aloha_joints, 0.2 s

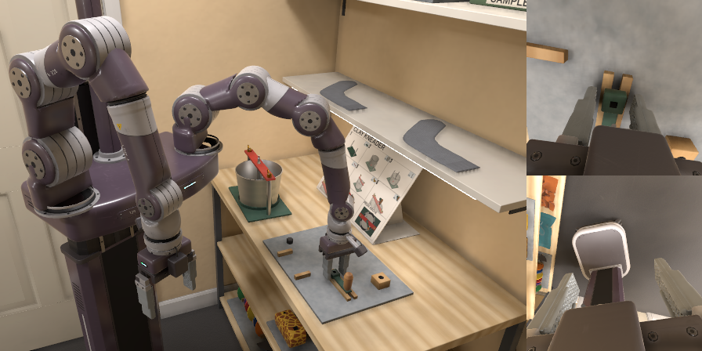R joints -10 4 49 112 0 15 10, 319 -144 259, 0 0 -100, 0 -100 0, 94. L joints 30 66 33 67 0 14 122, 403 384 33, 0 0 -100, 47 88 0, 43. Torso joints 866. Base. Camera 894 -563 882, -56 69 -45, 78 63 1
[0.517, 1.160, 0.579, 1.166, 0.001, 0.237, 2.137, 0.45, -0.169, 0.063, 0.862, 1.956, 0.000, 0.261, 0.169, 1.00, 0.866, 0.000, 0.000, 0.000]

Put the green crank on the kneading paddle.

[0.518, 1.160, 0.578, 1.166, 0.002, 0.239, 2.136, 0.03, -0.169, 0.064, 0.862, 1.956, 0.000, 0.261, 0.169, 1.00, 0.866, 0.000, 0.000, 0.000]
